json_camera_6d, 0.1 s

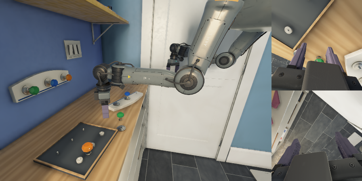R 310 -142 1094, -2 94 35, 83 -18 53, 94. L -152 111 652, -1 94 35, -22 -35 91, 53. Base. Camera 405, 2 -94 -35
{"right": {"position": [0.310, -0.142, 1.094], "rotation": [-0.561, -0.300, 0.771, 0.827, -0.184, 0.531], "gripper": 0.094}, "left": {"position": [-0.152, 0.111, 0.652], "rotation": [-0.975, 0.065, -0.213, -0.223, -0.348, 0.911], "gripper": 0.053}, "base": [0.000, 0.000, 0.000]}

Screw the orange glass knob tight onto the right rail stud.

{"right": {"position": [0.310, -0.142, 1.094], "rotation": [-0.561, -0.300, 0.771, 0.827, -0.184, 0.530], "gripper": 0.094}, "left": {"position": [-0.156, 0.122, 0.620], "rotation": [-0.925, 0.122, -0.361, -0.381, -0.333, 0.863], "gripper": 0.053}, "base": [0.000, 0.000, 0.000]}
